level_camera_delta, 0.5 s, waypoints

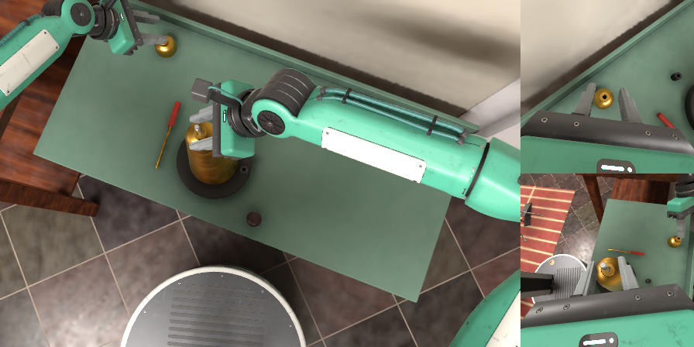R -98 785 183, -65 76 -1, -1 1 100, 35. L -217 986 455, 60 76 24, 36 0 -93, 38. Base. Camera 1081, 1 99 14, 100 -1 0

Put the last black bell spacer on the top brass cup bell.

R534498509 L500500500 B500500500
